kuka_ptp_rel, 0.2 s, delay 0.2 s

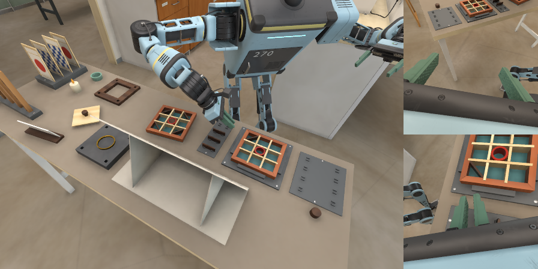R joints 137 82 -115 117 -59 49 -53, 459 -296 73, 21 65 -73, 95 -30 1, 12. L joints 9 65 45 134 -61 70 -44, 369 297 199, 36 -78 -52, -93 -32 -17, 110. Torso joints 339. Base. Camera 970 -506 623, -65 12 -75, 17 98 1

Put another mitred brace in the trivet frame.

R: PTP_REL {A1 2.87, A2 6.44, A3 -1.87, A4 2.97, A5 -4.31, A6 0.00, A7 5.27}
L: PTP_REL {A1 0.17, A2 0.16, A3 0.20, A4 -0.02, A5 0.19, A6 0.05, A7 0.17}
SET_torso({t1 -1.7})
